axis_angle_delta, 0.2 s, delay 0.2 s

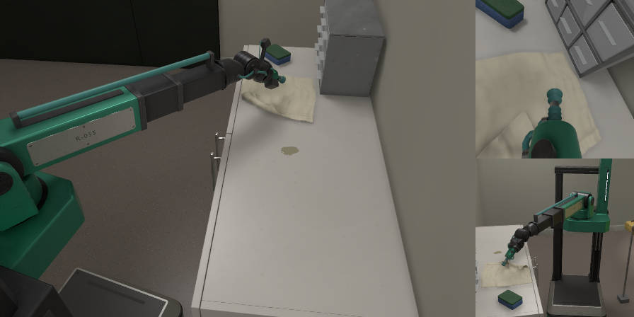R 783 -424 903, 70 -41 -59, 0 -82 57, 40. Camera -308 -678 1617, 67 25 -69, 35 -94 -1

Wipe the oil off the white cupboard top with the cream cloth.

position: 0.5 -0.3 -4.5; rotation: 0.17 0.97 0.18 0.1
